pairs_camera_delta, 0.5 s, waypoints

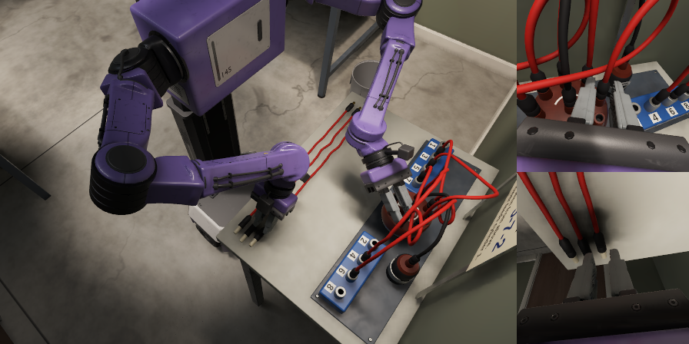R 13 130 860, -24 74 63, 76 55 -35, 21. L 329 96 782, 39 92 -6, -91 38 -18, 23. Base. Camera 867, -4 -51 -86

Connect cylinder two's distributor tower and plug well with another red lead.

R: position x=+0 y=+0 z=+0 rotation rx=+0.2 ry=+0.5 rz=-0.2 | L: position x=-8 y=-19 z=+6 rotation rx=+0.1 ry=-0.1 rz=+0.0 grip=-2 | base forward=+0 left=+0 turn_left=+0.0
